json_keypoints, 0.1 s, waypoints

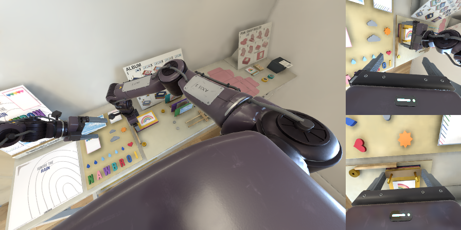R 540 -4 41, 0 0 -100, 100 1 0, 99. L 499 147 196, -1 -71 -71, 0 -71 71, 110. Base. Head -31 58. Camera 116 -33 703, 45 -27 -85, -51 -86 0
{"right": {"points": [540.9, -3.7, 161.0, 481.0, -4.5, 41.3, 599.7, -3.8, 40.7]}, "left": {"points": [500.0, 231.9, 281.4, 498.4, 101.3, 242.2, 498.6, 193.2, 150.6]}, "base": [0.0, 0.0, 0.000], "head": [-0.537, 1.012]}

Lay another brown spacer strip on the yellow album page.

{"right": {"points": [540.7, -2.6, 156.9, 475.6, -3.6, 37.0, 605.3, -2.5, 36.7]}, "left": {"points": [499.2, 232.2, 281.4, 497.8, 101.6, 241.9, 497.8, 193.7, 150.5]}, "base": [-0.1, -0.2, 0.000], "head": [-0.524, 1.008]}
